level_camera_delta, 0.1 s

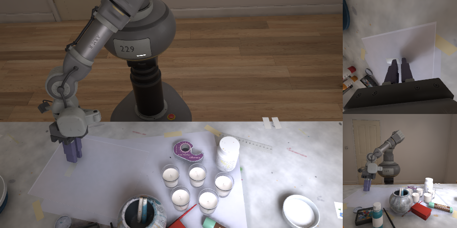R -310 615 373, -10 93 -36, 25 38 89, 13. Camera 637, -4 77 64, 100 5 0

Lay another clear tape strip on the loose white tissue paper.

R503498510500500500500
